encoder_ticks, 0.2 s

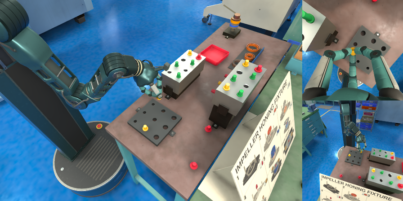R joints -20 14 128 37 -96 127, 455 215 119, 37 17 -91, -5 -98 -20, 8, tips 0 -11 151, 12 7 151, -10 6 151. Torso joints 622. Base. Camera 708 -211 693, -35 52 -78, 86 51 -5
1815,2204,3501,2471,960,3496,8,0,-11,151,12,7,151,-10,6,151,622,0,0,2048

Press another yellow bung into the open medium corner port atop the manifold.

1739,2271,3491,2432,921,3570,21,0,12,136,-18,-11,127,20,-12,126,622,0,0,2048
